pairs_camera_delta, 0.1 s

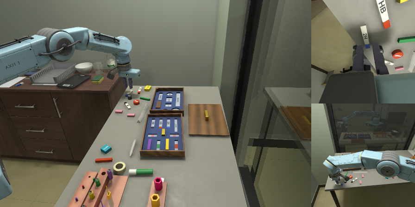R -146 -90 1050, 6 87 50, 92 15 -37, 18. Camera 486, -6 -86 -50

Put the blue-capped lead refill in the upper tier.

position x=+2 y=+19 z=+12 rotation rx=+0.0 ry=-0.1 rz=+0.2
